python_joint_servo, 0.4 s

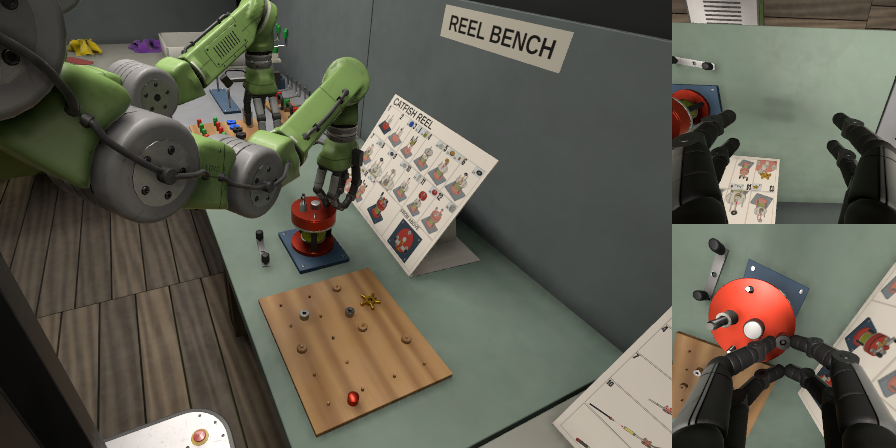R joints -36 37 12 58 129 137 139, 529 130 130, 0 0 -100, 91 43 0, 13, tips 18 -15 147, 18 14 146, -18 7 144, -18 -6 144. L joints 29 -15 84 47 114 155 -5, 446 401 203, 0 0 -100, -1 100 0, 108, tips 18 62 147, 18 -62 146, -18 -62 147, -18 62 147. Torso joints 780. Base. Camera 191 -527 588, 38 73 -57, 90 -42 6
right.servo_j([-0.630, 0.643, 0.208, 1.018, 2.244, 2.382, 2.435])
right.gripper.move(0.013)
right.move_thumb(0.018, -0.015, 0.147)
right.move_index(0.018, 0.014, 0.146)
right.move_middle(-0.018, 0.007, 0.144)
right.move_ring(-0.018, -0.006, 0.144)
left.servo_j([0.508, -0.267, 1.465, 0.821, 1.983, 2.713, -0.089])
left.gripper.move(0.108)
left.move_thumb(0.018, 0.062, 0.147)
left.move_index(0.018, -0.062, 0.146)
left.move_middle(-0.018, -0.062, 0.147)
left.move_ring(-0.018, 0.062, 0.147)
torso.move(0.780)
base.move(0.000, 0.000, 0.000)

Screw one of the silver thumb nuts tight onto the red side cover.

right.servo_j([-0.632, 0.671, 0.225, 0.943, 2.283, 2.327, 2.011])
right.gripper.move(0.018)
right.move_thumb(0.018, -0.017, 0.147)
right.move_index(0.018, 0.016, 0.146)
right.move_middle(-0.018, 0.010, 0.144)
right.move_ring(-0.018, -0.009, 0.144)
left.move_thumb(0.019, 0.063, 0.146)
left.move_index(0.018, -0.062, 0.147)
